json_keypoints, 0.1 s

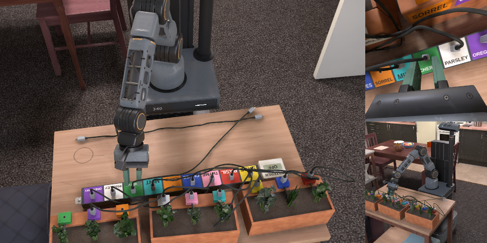R 577 -144 825, 53 -6 -84, -11 -99 0, 24. Base. Camera 1196 -68 1886, -61 7 -79, 11 99 0
{"arm": {"points": [513.5, -137.0, 926.8, 579.9, -122.0, 825.5, 575.0, -165.9, 825.4]}, "base": [0.0, 0.0, 0.000]}

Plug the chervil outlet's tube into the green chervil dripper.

{"arm": {"points": [502.6, -134.3, 958.4, 567.5, -118.0, 856.3, 562.4, -161.9, 855.6]}}
